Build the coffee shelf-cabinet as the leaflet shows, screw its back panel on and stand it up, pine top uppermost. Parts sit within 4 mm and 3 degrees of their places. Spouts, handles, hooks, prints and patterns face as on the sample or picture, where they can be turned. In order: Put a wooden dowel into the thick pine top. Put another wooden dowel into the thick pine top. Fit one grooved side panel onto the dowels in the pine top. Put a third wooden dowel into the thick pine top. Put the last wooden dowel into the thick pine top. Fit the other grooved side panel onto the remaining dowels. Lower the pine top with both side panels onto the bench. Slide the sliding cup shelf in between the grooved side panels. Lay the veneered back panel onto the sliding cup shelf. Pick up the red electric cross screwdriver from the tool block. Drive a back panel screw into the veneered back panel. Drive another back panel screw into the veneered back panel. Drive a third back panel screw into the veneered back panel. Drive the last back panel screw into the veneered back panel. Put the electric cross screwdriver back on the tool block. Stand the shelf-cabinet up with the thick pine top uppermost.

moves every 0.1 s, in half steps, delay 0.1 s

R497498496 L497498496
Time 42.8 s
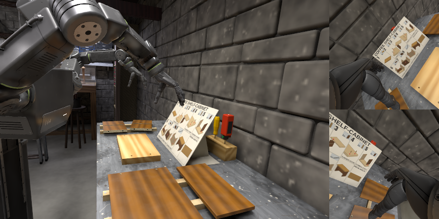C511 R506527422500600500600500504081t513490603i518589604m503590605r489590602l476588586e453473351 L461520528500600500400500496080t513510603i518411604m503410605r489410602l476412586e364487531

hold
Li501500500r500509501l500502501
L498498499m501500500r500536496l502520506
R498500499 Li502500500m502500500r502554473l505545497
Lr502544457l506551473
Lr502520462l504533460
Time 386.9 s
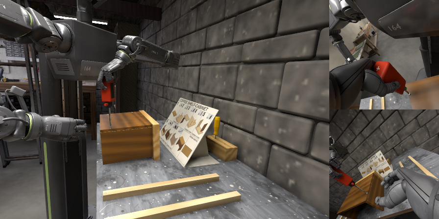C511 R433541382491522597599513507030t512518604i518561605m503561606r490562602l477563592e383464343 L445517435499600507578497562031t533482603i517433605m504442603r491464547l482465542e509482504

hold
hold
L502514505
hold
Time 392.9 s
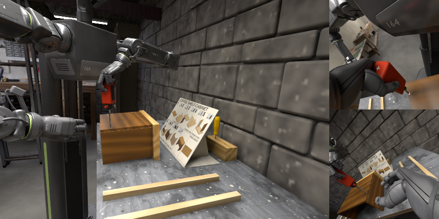C511 R433541382491522597599513507030t512518604i518561605m503561606r490562602l477563592e383464343 L445519436499600507578497563031t534481603i517433605m504442603r491464547l482465542e509483505

L502518505
hold
hold
hold
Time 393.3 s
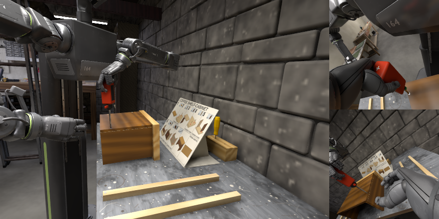C511 R433541382491522597599513507030t512518604i518561605m503561606r490562602l477563592e383464343 L445519436499600507578497563031t534481603i517433605m504442603r491464547l482465542e509484505

L502518505
hold
hold
hold
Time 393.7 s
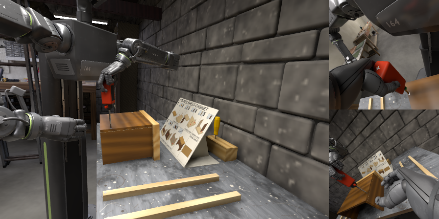C511 R433541382491522597599513507030t512518604i518561605m503561606r490562602l477563592e383464343 L445519436498600507578497563031t535481602i516433605m504442603r491464547l482465542e509484505

L502518505
L502520505
hold
hold
hold
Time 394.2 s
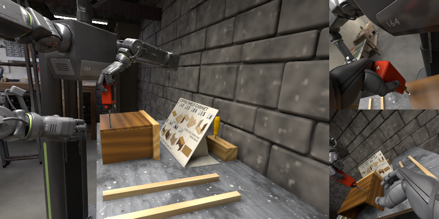C511 R433541382491522597599513507030t512518604i518561605m503561606r490562602l477563592e383464343 L445519435498600507577497563030t535481602i516433605m504442603r491464547l482465542e509484505

hold
L502520505
hold
L502522505
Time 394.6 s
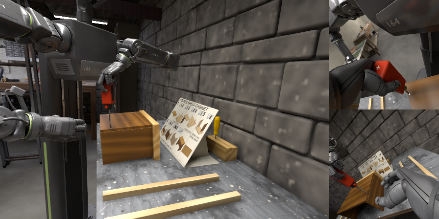C511 R433541382491522597599513507030t512518604i518561605m503561606r490562602l477563592e383464343 L445519435498600507577497563030t536481602i516433604m504443603r491464547l482465542e509484505

hold
hold
hold
hold
